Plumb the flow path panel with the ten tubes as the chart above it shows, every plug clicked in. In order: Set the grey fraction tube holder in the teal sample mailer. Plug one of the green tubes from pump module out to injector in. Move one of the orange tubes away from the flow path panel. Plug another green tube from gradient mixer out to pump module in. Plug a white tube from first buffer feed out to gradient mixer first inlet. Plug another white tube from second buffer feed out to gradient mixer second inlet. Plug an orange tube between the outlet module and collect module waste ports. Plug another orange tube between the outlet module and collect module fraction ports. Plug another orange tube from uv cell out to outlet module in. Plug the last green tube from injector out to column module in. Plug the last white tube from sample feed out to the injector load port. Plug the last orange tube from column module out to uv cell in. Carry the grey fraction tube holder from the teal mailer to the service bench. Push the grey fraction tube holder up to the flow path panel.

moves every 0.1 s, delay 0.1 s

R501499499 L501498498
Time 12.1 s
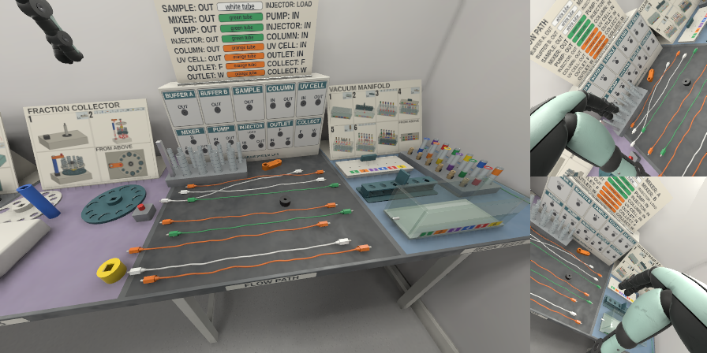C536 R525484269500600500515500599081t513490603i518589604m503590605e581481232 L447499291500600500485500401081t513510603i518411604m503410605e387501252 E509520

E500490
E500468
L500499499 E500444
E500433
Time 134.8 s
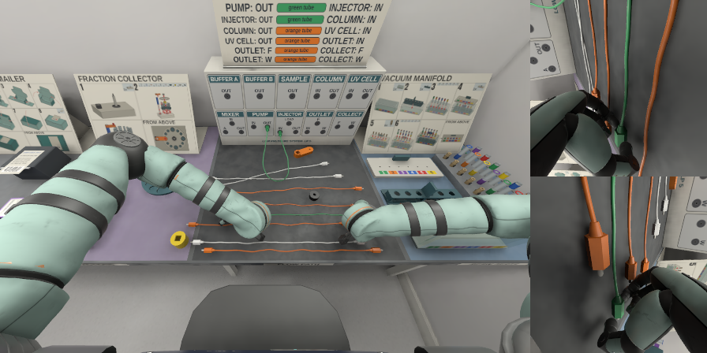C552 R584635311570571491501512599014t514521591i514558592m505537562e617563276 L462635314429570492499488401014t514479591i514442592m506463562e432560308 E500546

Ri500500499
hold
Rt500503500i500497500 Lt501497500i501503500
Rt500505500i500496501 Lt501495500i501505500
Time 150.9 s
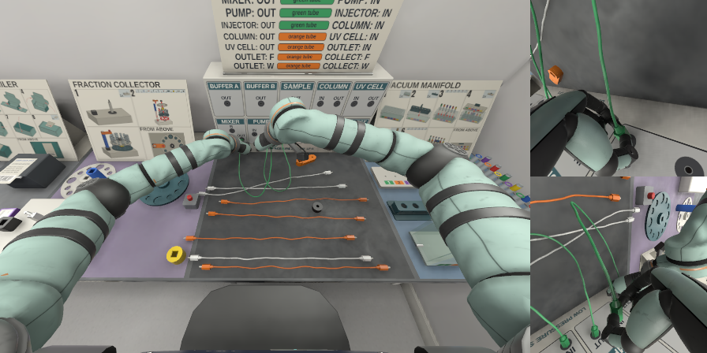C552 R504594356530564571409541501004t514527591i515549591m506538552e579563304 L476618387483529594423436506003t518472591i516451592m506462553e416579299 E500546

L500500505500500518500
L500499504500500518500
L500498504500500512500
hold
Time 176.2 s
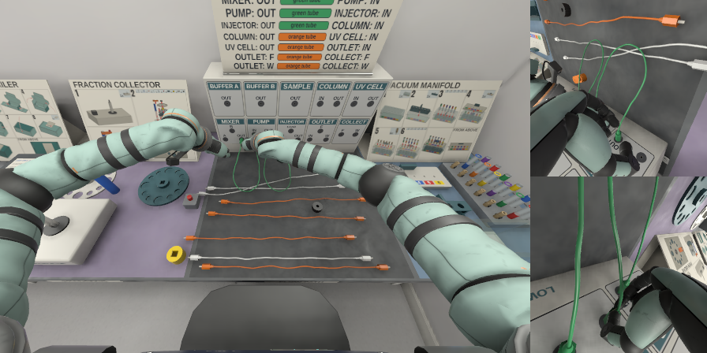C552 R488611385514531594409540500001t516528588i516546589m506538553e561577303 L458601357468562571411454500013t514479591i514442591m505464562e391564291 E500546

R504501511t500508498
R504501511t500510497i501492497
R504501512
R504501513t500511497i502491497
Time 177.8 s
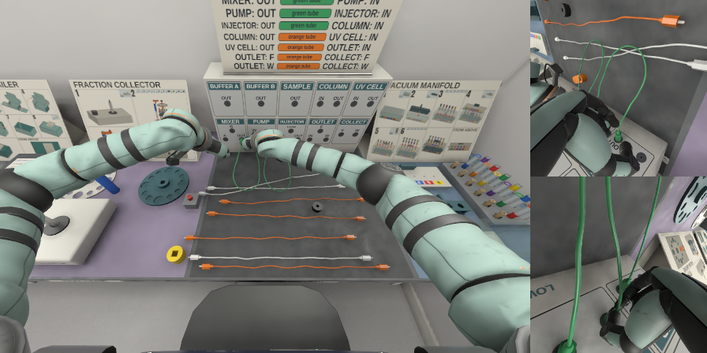C552 R488611386514531594409540500001t517528588i516546589m506538553e560577304 L458601357468562571411454500013t514479591i514442591m505464562e391564291 E500546

R505502511t499510497
Ri501492497
R504502511t499509498i498493497
Rt499508499i497494498
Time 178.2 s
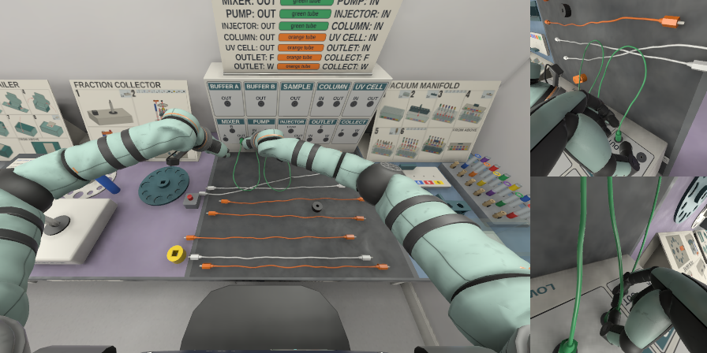C552 R488611387514531594408540501000t516529587i520545589m506538553e560576304 L458601357468562571411454500013t514479591i514442591m505464562e391564291 E500546

R503501511i497494498
Ri498493497
R503500512i499492497
Rt502509498i501491496
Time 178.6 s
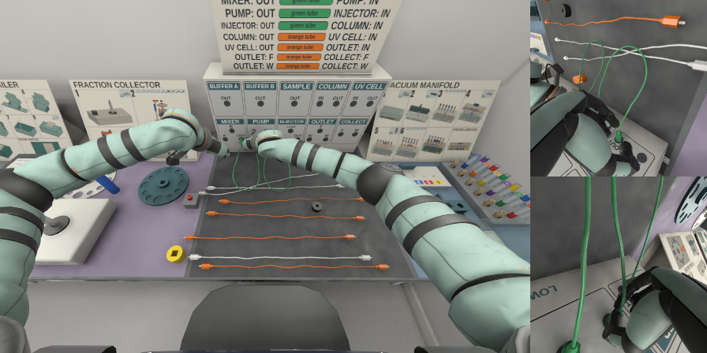C552 R488612386514531594409541500001t514529587i516547589m506538553e560577304 L458601357468562571411454500013t514479591i514442591m505464562e391564291 E500546

Rt502511497i502489495
Rt502512497i502488495
Rt502513496i502487494
Rt502510497i501490496
R502499508t500504499i500497499 L501500502499498500500
R502499504t500499500i500501500 L501499501500497499500
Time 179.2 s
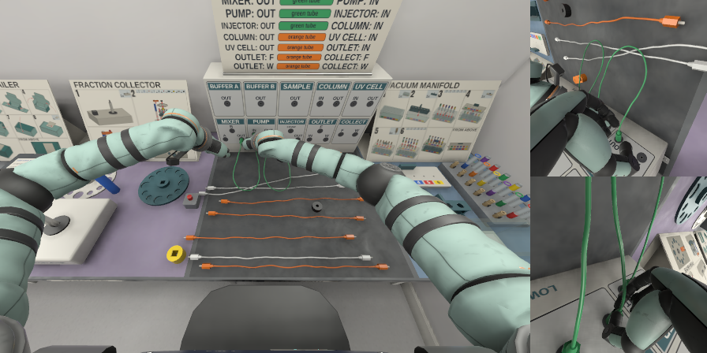C552 R488612386514531594409541501001t514529587i517547589m506538553e560577304 L458601357467563571411454500013t514479591i514442591m505464562e391564291 E500546

R501499502t500498500 L501497500501495499500
R500499498t500497501i500502501 L501495498501493499500
R500498493t499497501i499503501 L502494495502491499500
R500495487t499494502i499509501m500500501 L502493493502490498500
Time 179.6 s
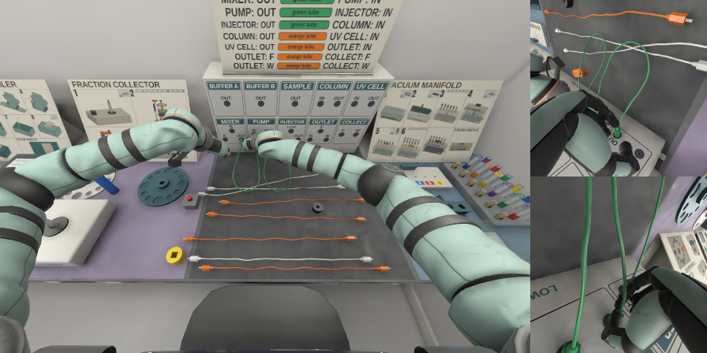C552 R488612384515531594409541501005t514526587i516548589m506538553e562577301 L458599355461562568411456490013t514479591i514442591m505464562e392564289 E500546

R499487479t500495502i499508501m500499505 L503492492502489498500
R500481473499501500500t500497502i498506501 L503491493502487498500
R506477472497505501500i499503502m500500505 L503491493502487498500
R515476474495510503500t500500501i499502501m500500505 L502492494503487498500
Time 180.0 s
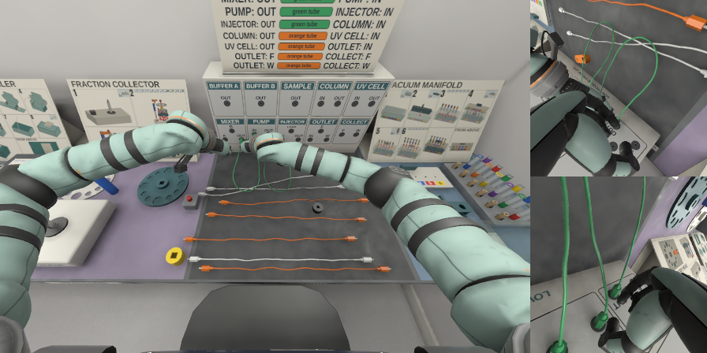C552 R488607375516533593409540501013t514521589i515556590m506537557e567578301 L459597353453562563412459474013t514479591i514442591m505464562e394563291 E500546

R521478479493513504500 L502493495503488498500
R525480484492515504500m500500503 L503493495502488498500
R526481487491515503500 L502493495502488498500
R527482488491516503500e508492502 L502493495502488498500
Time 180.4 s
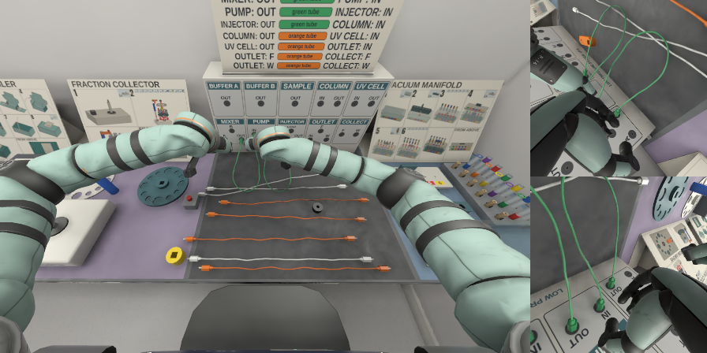C552 R498598366531543585408536515013t514522590i514558591m506537562e572578300 L459594351444562555418463457013t514479591i514442591m505464562e397563294 E500546

R526482489491516503500 L502493494502488498500
R526481489490516502500 L502493494502489499500
R527482489490516501500 L502493494502489499500
R528483489491517501500 L502494494502488498500
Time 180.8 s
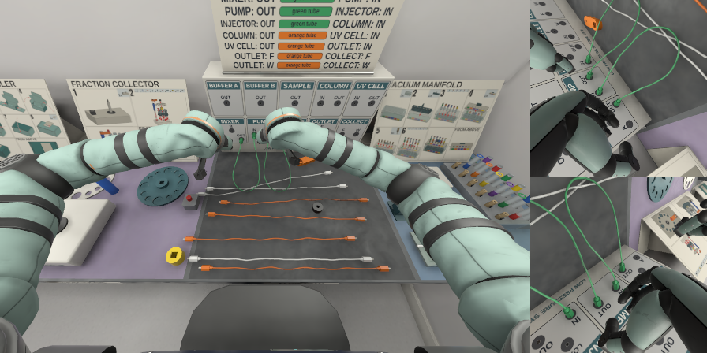C552 R511590361549557566413536533013t514522590i514558591m506537562e575574301 L459592348436562545427468440013t514479591i514442591m505464562e400561296 E500546

R528484488492517501500 L502494494502488498500
R529485488493517500500 L502495494502487498500
R530487488495518500500 L502495494502487498500
R531489488496518500500 L501495494502487498500
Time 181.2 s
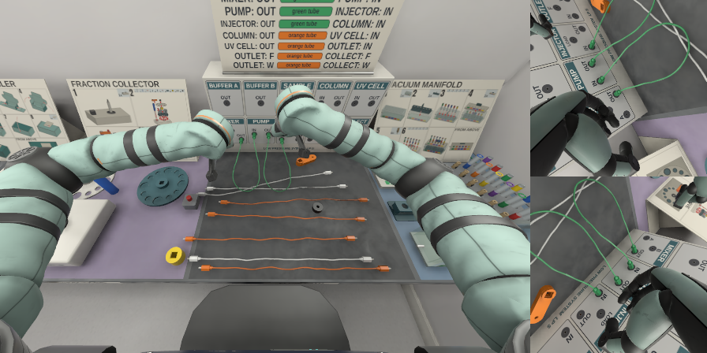C552 R524585355563563546423539550013t514522590i514558591m506537562e579569301 L460590346430563534439472426013t514479591i514442591m505464562e405560299 E500546

R532491488498518500500 L501496494502487498500
R532494487500518500500 L502496493503488498500
R533497487502518500500 L502497493503488498500
R533499487504518500500 L501497493502487497500
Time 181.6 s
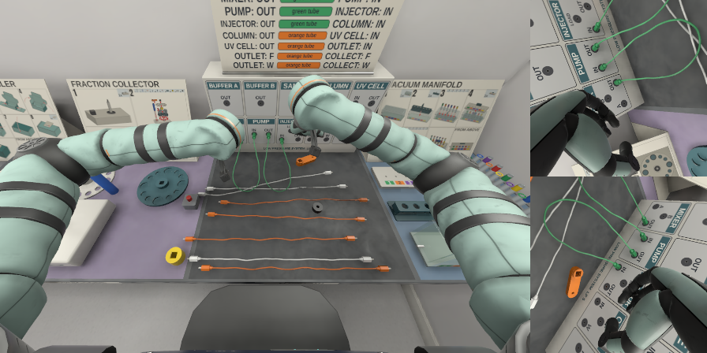C552 R537583350571564530437540566013t514522590i514558591m506537562e588565299 L460589343427564524451476416013t514479591i514442591m505464562e409556301 E500546

R533501488506517501500 L501497494502487497500
R534503488507517501500e522499488 L501498494502487498500
R534504487507517501500 L501499493502488498500e511475505
R534506487507516502500 L501499493502488498500e511470504
